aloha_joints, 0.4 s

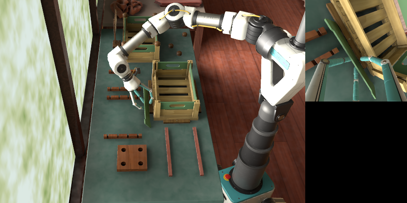R joints 88 50 -121 60 -63 84 82, 486 -371 28, -42 14 -90, -16 96 22, 32, tips 0 -22 199, 19 11 200, -19 11 200. Torso joints 415. Base. Camera 949 829 1328, -27 -65 -71, -93 36 2
[1.527, 0.867, -2.119, 1.052, -1.102, 1.465, 1.424, 0.18, 0.000, -0.022, 0.199, 0.019, 0.011, 0.200, -0.019, 0.011, 0.200, 0.415, 0.000, 0.000, 0.000]

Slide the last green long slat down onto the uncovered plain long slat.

[1.531, 0.871, -2.118, 1.060, -1.104, 1.467, 1.428, 0.18, 0.000, -0.022, 0.199, 0.020, 0.011, 0.200, -0.020, 0.011, 0.200, 0.415, 0.000, 0.000, 0.000]
